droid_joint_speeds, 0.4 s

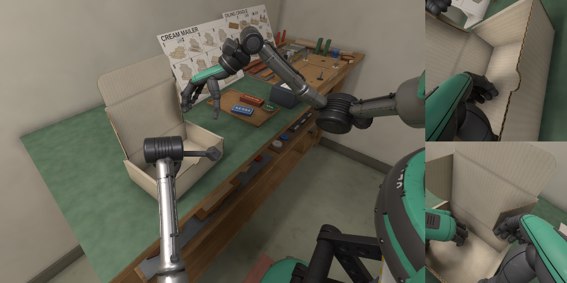R joints 48 24 -23 105 46 -88 29, 548 -84 159, -8 34 -94, 97 24 0, 78, tips 15 0 124, 21 92 126, 4 94 125, -12 93 122, -28 94 108. L joints 42 23 -39 98 36 -72 -7, 548 52 17, 12 10 -99, -69 72 -1, 70, tips 13 -3 124, 20 -87 125, 4 -88 125, -12 -89 121, -28 -91 108. Torso joints 249. Base. Camera 213 290 477, 47 -60 -65, -79 -61 -1

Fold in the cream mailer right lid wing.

[-0.30, 0.24, 0.22, 0.43, 0.15, -0.09, 0.05, 0.18, 0.000, 0.000, 0.000, -0.003, 0.000, -0.001, 0.000, -0.004, 0.000, 0.000, 0.000, 0.000, 0.000, 0.000, 0.000, 0.00, 0.00, 0.00, 0.00, 0.00, 0.00, 0.00, 0.31, 0.000, 0.000, 0.000, 0.000, 0.000, 0.000, 0.000, 0.000, 0.000, 0.000, 0.000, 0.000, 0.000, 0.000, 0.000, 0.000, 0.000, 0.000, 0.002]
